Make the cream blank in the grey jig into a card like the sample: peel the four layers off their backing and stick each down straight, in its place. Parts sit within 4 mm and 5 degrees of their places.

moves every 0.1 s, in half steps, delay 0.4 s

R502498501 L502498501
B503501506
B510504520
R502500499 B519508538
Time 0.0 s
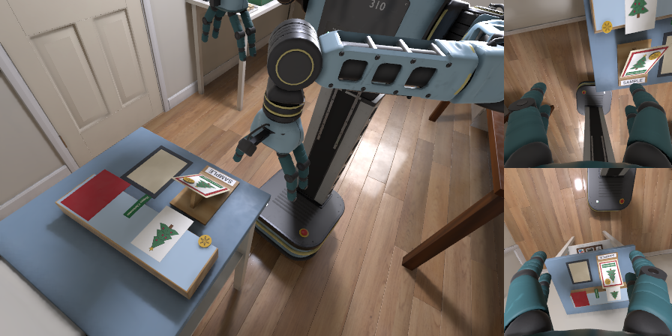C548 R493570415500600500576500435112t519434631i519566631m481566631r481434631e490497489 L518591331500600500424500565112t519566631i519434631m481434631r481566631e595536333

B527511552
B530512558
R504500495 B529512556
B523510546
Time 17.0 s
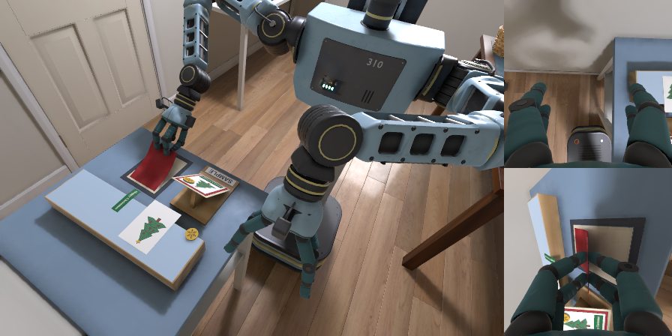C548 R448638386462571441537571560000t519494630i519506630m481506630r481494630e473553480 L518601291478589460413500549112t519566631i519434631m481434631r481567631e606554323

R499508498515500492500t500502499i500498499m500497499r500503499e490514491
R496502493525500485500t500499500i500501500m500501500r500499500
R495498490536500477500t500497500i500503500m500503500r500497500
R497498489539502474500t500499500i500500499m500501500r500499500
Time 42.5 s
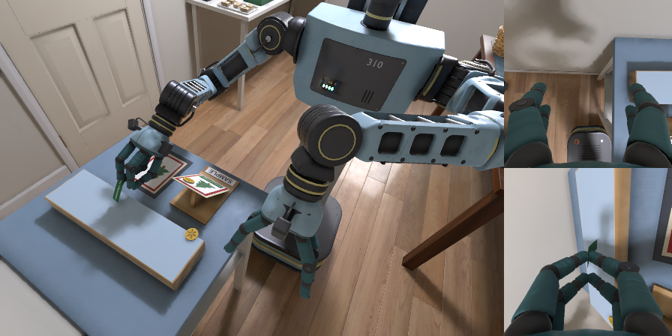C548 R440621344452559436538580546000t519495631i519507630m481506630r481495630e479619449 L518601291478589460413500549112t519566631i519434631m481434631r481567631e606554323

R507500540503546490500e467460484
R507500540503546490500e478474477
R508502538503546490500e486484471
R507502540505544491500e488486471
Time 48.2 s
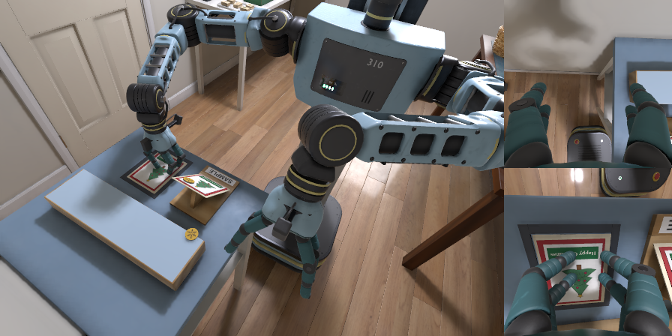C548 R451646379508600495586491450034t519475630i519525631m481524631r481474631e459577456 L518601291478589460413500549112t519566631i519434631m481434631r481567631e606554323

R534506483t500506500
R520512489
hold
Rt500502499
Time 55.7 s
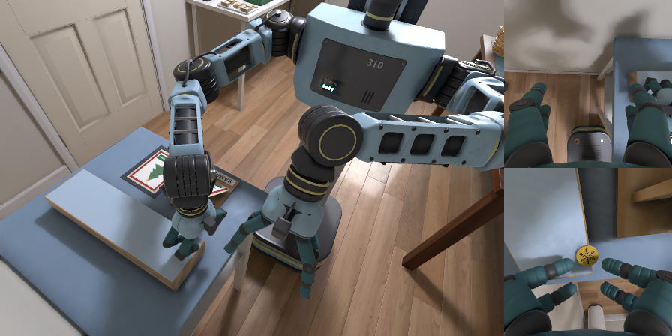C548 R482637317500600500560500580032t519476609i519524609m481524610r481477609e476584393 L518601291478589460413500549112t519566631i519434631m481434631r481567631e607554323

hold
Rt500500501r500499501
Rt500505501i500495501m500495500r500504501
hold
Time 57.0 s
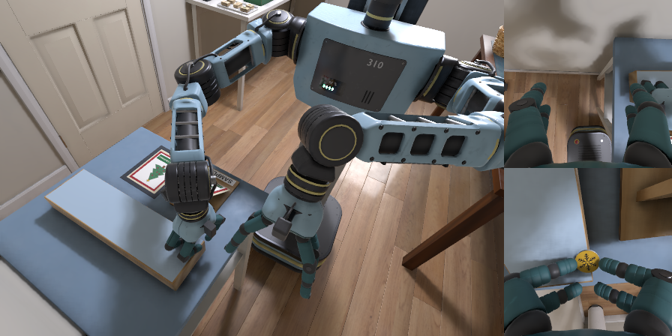C548 R482641317500600500560500580024t519480608i519520609m481515609r481485609e476586393 L518601291478589460413500549112t519566631i519434631m481434631r481567631e607554323

Rm500500499r500505500
Rm500501500
Rt500503499i500495498m500495497r500502498
Rm500495497
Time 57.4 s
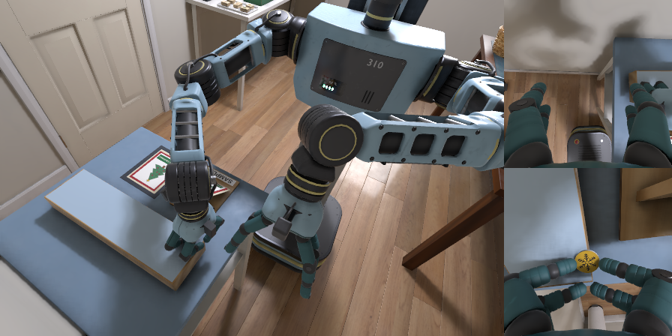C548 R482641317500600500560500580025t519480608i519520609m481510609r481491609e476586393 L518601291478589460413500549112t519566631i519434631m481434631r481567631e607554323

Rm500494497r500501498
Ri500498499
R502500501
Ri500499500
hold
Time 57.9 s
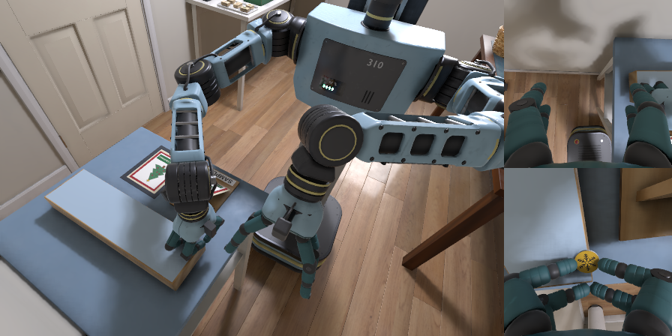C548 R482641317500600500560500580022t519480608i519518608m481510609r481495607e476586393 L518601291478589460413500549112t519566631i519434631m481434631r481567631e606554323

hold
Ri500497499r500501499
R502500501t500502500m500494496r500502499
Rt500503499i500496498m500493495r500502498
R500498500t500504498i500496498m500492494r500503498
hold
Rt500505498i500495497m500491493r500504497
hold
Ri500493496m500490492r500504497
R501498502t500505497i500491495m500491493r500505497
R501496502
R501494502t500506497i500490494m500490492r500507496
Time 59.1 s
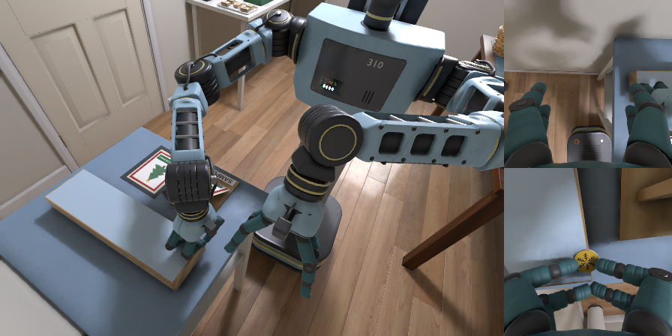C548 R483641317500600500560500580019t519481608i519516607m481509609r481497606e477586393 L518601291478589460413500549112t519566631i519434631m481434631r481567631e606554323

R501490502
R501484502t500507496i500489493m500489491
R498470506
R492452512
R477438529
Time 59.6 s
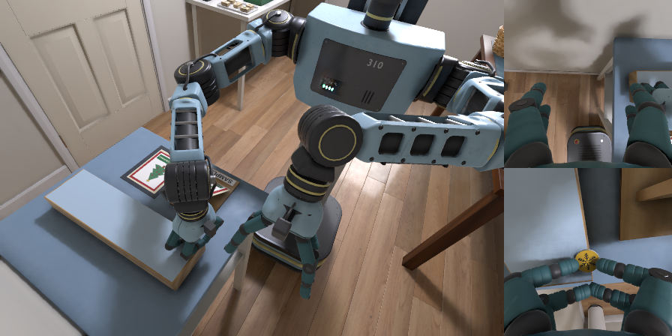C548 R482640317500600500560500580019t519482608i519517608m481507608r481496606e476586393 L518601291478589460413500549112t519566631i519434631m481434631r481567631e607554323

R457432554
R438438576502502501500
R426450589
R420468595
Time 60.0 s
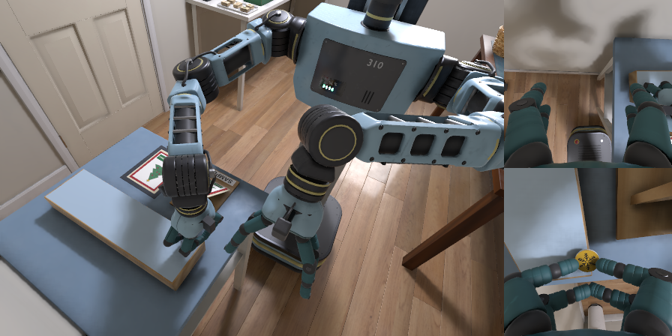C548 R482636317500600500560500580019t519482608i519517608m481507609r481497606e475584394 L518601291478589460413500549112t519566631i519434631m481434631r481567631e607554323

R417482599502502499500
R417496599
R419506599
R419520597502502501500
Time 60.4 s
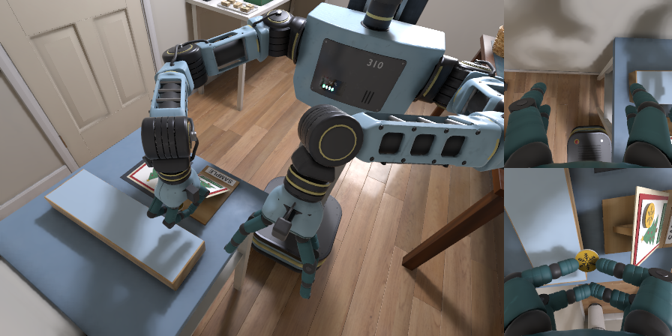C548 R472625328500600499561501579019t519482608i519517608m481507609r481497606e467580405 L518601291478589460413500549112t519566631i519434631m481434631r481567631e607554323

R422532594
R428550589
R434566583
R444576569500502500500
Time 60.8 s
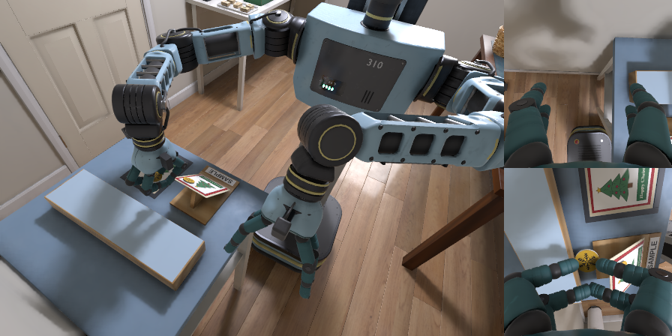C548 R457623345500600500561500579019t519482608i519517608m481507609r481497606e460579422 L518601291478589460413500549112t519566631i519434631m481434631r481567631e607554323

R460580551
R476572533
R489560517
R495542509
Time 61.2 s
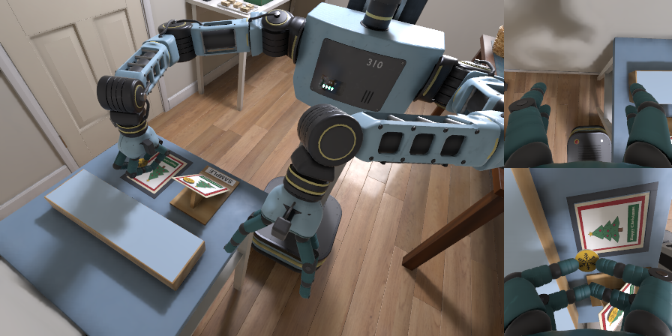C548 R443632361500600500562500578018t519482608i519517608m481507609r481497606e458580437 L518601291478589460413500549112t519566631i519434631m481434631r481567631e607554323

R501526504
R502514501
hold
hold
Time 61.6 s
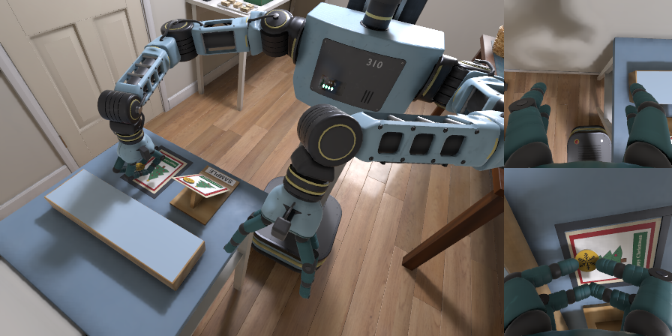C548 R437645368501600500563500578018t519482608i519517608m481507609r481497606e458582442 L518601291478589460413500549112t519566631i519434631m481434631r481567631e607554323

hold
hold
hold
hold
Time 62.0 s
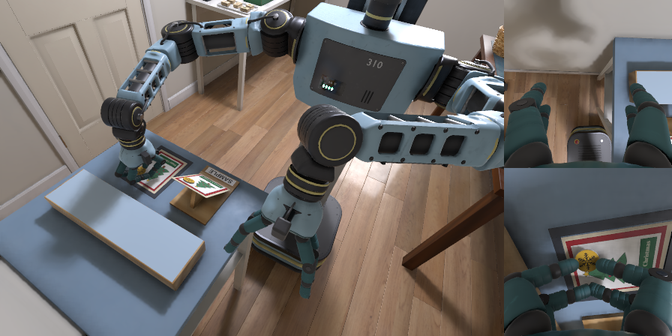C548 R437649368501600500563500578018t519482608i519517608m481507609r481497606e458583442 L518601291478589460413500549112t519566631i519434631m481434631r481567631e607554323

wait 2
R506504502
R508512500
R506514500
R504512501
R502508501
R504506501t500505498i500491495m500491494r500506497
R504504501t500502499i500497498m500497498r500502499
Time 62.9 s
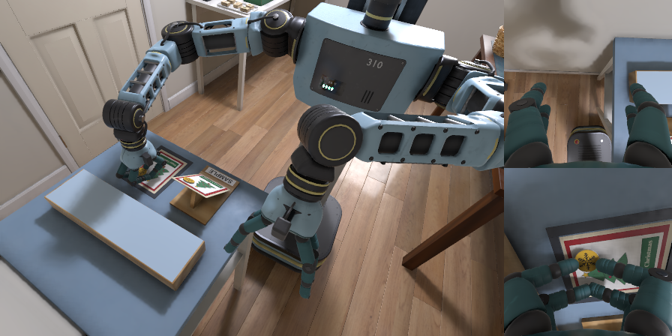C548 R438650368500600500563500578018t519482608i519517608m481507609r481497606e458583442 L518601291478589460413500549112t519566631i519434631m481434631r481567631e607554323

Rt500499500i500501500m500501500r500499500
Rt500497500i500504500m500503499r500497500
Rt500495500i500506500m500505499r500495500
R502500501t500493501i500507501m500513499r500485501
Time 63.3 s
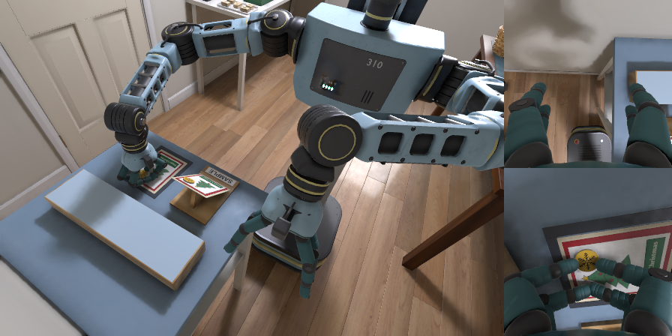C548 R438652368500600500563500578018t519482608i519516608m481507609r481496606e458584441 L518601291478589460413500549112t519566631i519434631m481434631r481567631e607554323

Rt500494502i500503501m500512500r500485502
R502498501t500498501r500488502
R502496501t500503500m500506501
R502494501r500497501
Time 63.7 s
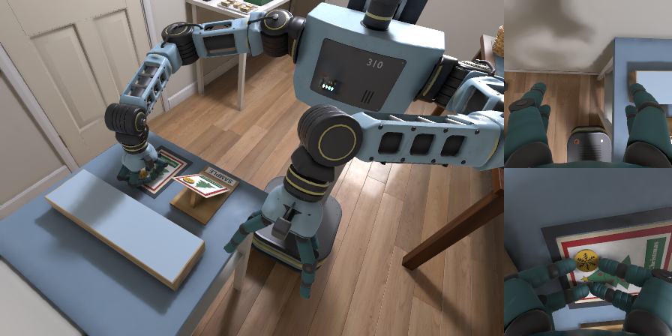C548 R438653368500600500563500578026t519478608i519520608m481511609r481493606e458584441 L518601291478589460413500549112t519566631i519434631m481434631r481567631e607554323

R502492501
R502488501m500501500
R503486503m500499500
R507484506
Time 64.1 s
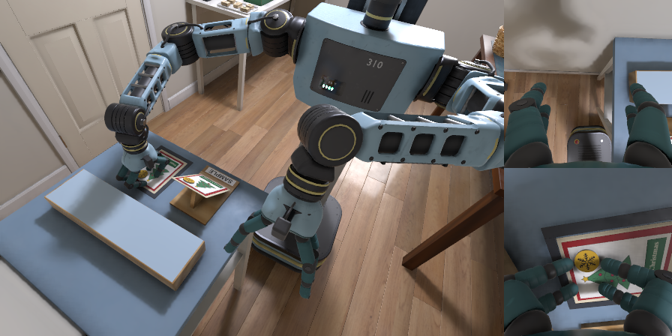C548 R438652368500600500563500578030t519476609i519522609m481522609r481479608e458584441 L518601291478589460413500549112t519566631i519434631m481434631r481567631e607554323

R511486512
R516492517
R520498523502500501500
R515506519
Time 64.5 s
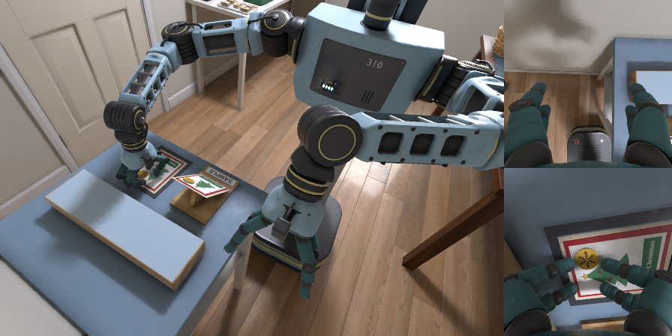C548 R438651368500600500563500578028t519478609i519522609m481523609r481478609e458583441 L518601291478589460413500549112t519566631i519434631m481434631r481567631e607554323

R509512511
R505510504500500500500
hold
hold
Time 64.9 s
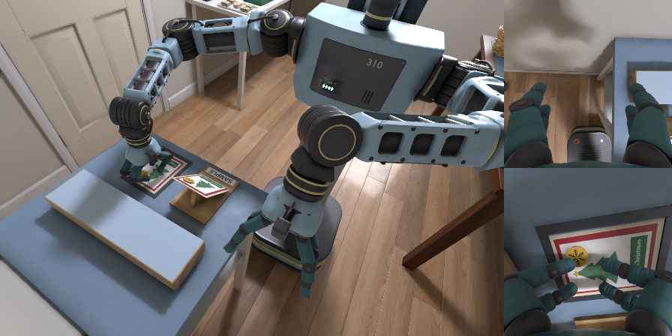C548 R440650371500600500563500578028t519478609i519522609m481522609r481478609e458582445 L518601291478589460413500549112t519566631i519434631m481434631r481567631e607554323

hold
R503484503
R502466507
R506442516
R508426529t500496502i500504502m500505501r500495502
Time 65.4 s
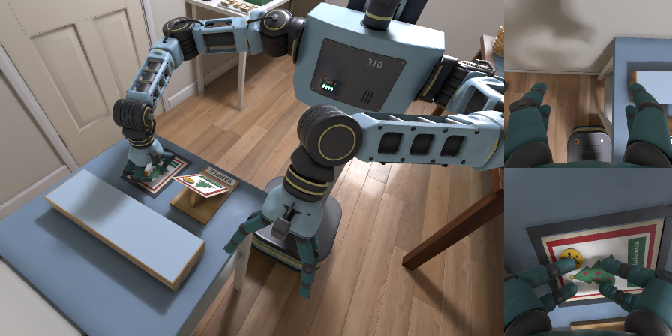C548 R441652372500600500563500578028t519478609i519522609m481522609r481478609e458582446 L518601291478589460413500549112t519566631i519434631m481434631r481567631e607554323

R513418550t500494503i500505503m500506502r500494503
R514416567
R517418578m500503502
R518422582
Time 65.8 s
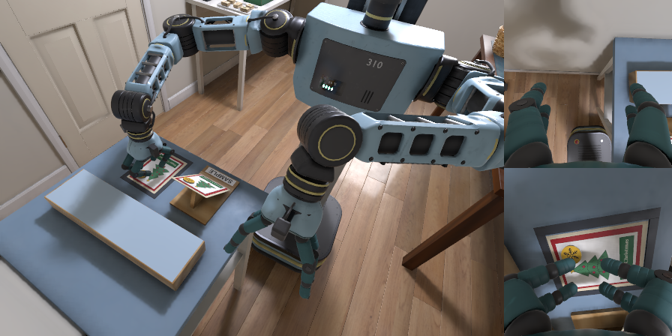C548 R441645374500600500563500578028t519478609i519522609m481522609r481478609e458580447 L518601291478589460413500549112t519566631i519434631m481434631r481567631e607554323

R517432578
R516440567
R513452550
R509464534
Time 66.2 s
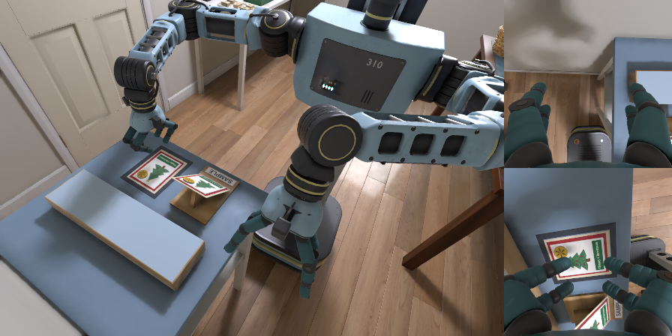C548 R443631385499600500563501578038t519472612i519527611m481527611r481473612e460573459 L518601291478589460413500549112t519566631i519434631m481434631r481567631e607554323

R505480518
R504490509
hold
hold
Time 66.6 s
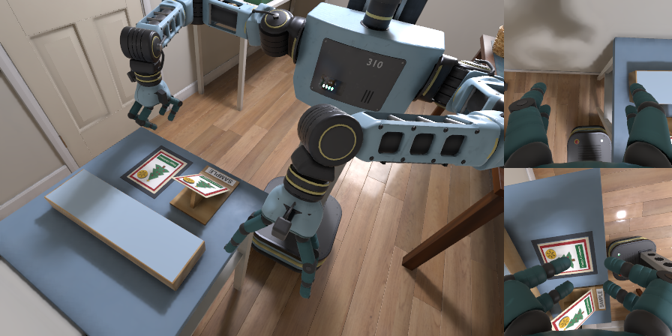C548 R445621396499600500563501578039t519472612i519527611m481528612r481473612e465566470 L518601291478589460413500549112t519566631i519434631m481434631r481567631e607554323

hold
hold
hold
hold
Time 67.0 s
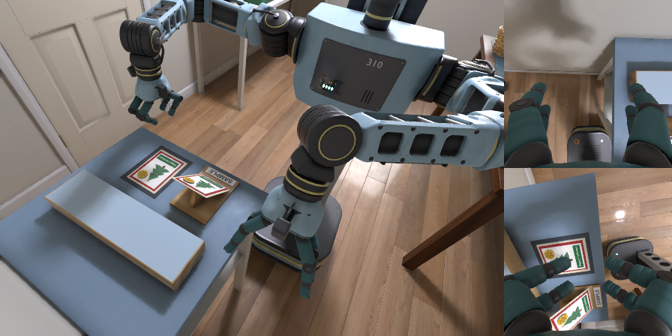C548 R446619398500600500563500578039t519472612i519527611m481528612r481473612e466565472 L518601291478589460413500549112t519566631i519434631m481434631r481567631e606554323

hold
hold
hold
hold
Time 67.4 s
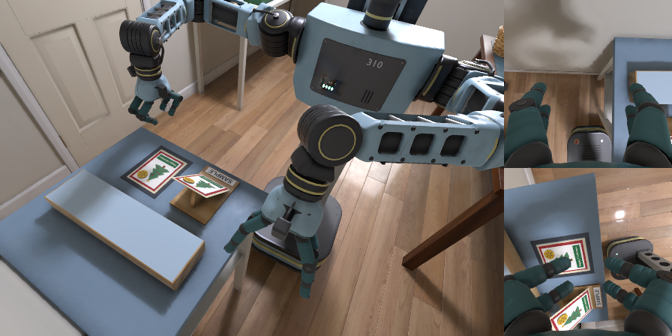C548 R446619398500600500563500578039t519472612i519527611m481528612r481473612e466565472 L518601291478589460413500549112t519566631i519434631m481434631r481567631e607554323

hold
